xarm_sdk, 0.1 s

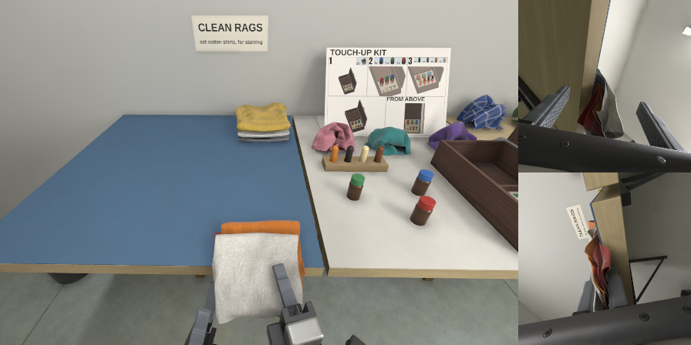R 395 -35 63, 96 24 13, 14 0 -99, 10. L 364 89 26, 59 -24 77, -79 0 61, 95. Base. Head 0 35. Camera 128 0 472, 82 0 -57, 0 -100 0
right.set_servo_cartesian([395.3, -35.3, 62.8, -82.3, -1.9, -76.1])
right.set_gripper_position(79)
left.set_servo_cartesian([364.4, 88.8, 26.0, 38.2, -11.2, 81.4])
left.set_gripper_position(737)
base.move(0.0, 0.0, 0.0)
head.move(0.1, 35.0)

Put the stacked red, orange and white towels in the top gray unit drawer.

right.set_servo_cartesian([395.3, -35.2, 62.8, -82.2, -2.0, -76.1])
right.set_gripper_position(43)
left.set_servo_cartesian([362.7, 65.1, 30.0, 38.6, -11.0, 81.3])
left.set_gripper_position(698)
base.move(-0.1, 0.0, 0.0)
